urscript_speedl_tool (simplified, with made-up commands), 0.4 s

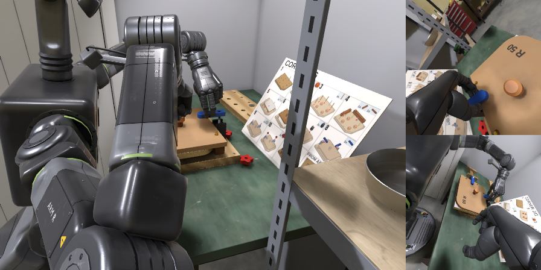R -75 268 515, 0 100 0, 5 0 100, 35, tips 15 12 124, 15 81 125, 6 43 75, -10 40 67, -21 39 59. L 16 360 836, 17 98 5, -30 0 95, 19, tips 16 -28 124, 23 -62 126, 6 -62 125, -10 -43 56, -22 -41 52. Base. Camera 492, 0 47 88, 100 -1 0

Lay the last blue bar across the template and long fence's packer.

right: speedl(in_tool([0.000, 0.000, 0.000, 0.00, 0.00, 0.00]), a=5)
right: rq_move(163)
right: set_thumb([0.000, 0.000, 0.000])
right: set_index([0.000, 0.000, 0.000])
right: set_middle([0.000, 0.000, 0.000])
right: set_ring([0.000, 0.000, 0.000])
right: set_little([0.000, 0.000, 0.000])
left: speedl(in_tool([-0.004, -0.002, 0.002, 0.03, -0.01, 0.00]), a=5)
left: rq_move(245)
left: set_thumb([0.000, 0.000, 0.000])
left: set_index([0.000, 0.000, 0.000])
left: set_middle([0.000, 0.000, 0.000])
left: set_ring([0.000, 0.000, 0.000])
left: set_little([0.002, 0.004, 0.002])
set_base([0.000, 0.000, 0.000])
